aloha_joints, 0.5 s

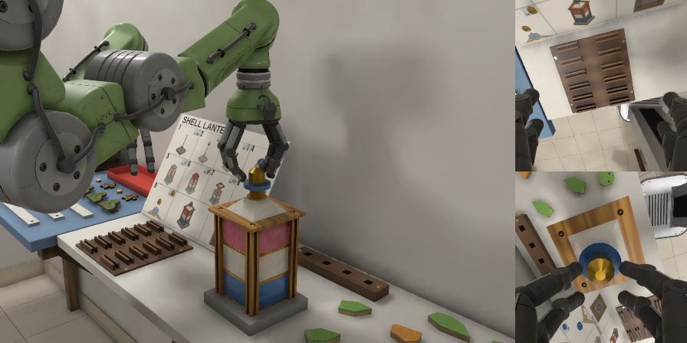R joints -34 11 82 16 125 141 -15, 497 80 274, 0 0 -100, -99 11 0, 38, tips 19 -27 147, 18 27 147, -18 27 147, -18 -27 147. L joints 36 -36 88 66 73 -162 126, 359 402 224, 0 0 -100, 0 -100 0, 126, tips 18 74 147, 18 -74 147, -18 -74 147, -18 74 147. Torso joints 842. Base. Camera 79 -736 561, 44 84 -30, 89 -46 1
[0.633, -0.625, 1.532, 1.147, 1.267, -2.831, 2.204, 1.00, 0.018, 0.074, 0.147, 0.018, -0.074, 0.147, -0.018, -0.074, 0.147, -0.018, 0.074, 0.147, -0.589, 0.191, 1.437, 0.281, 2.188, 2.455, -0.256, 0.30, 0.019, -0.027, 0.147, 0.018, 0.027, 0.147, -0.018, 0.027, 0.147, -0.018, -0.027, 0.147, 0.842, 0.000, 0.000, 0.000]

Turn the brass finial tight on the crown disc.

[0.633, -0.628, 1.542, 1.140, 1.270, -2.835, 2.208, 1.00, 0.018, 0.074, 0.147, 0.018, -0.074, 0.147, -0.018, -0.074, 0.147, -0.018, 0.074, 0.147, -0.592, 0.097, 1.519, 0.316, 2.154, 2.507, -1.349, 0.30, 0.018, -0.027, 0.147, 0.018, 0.028, 0.147, -0.018, 0.026, 0.147, -0.018, -0.027, 0.147, 0.840, 0.000, 0.000, 0.000]
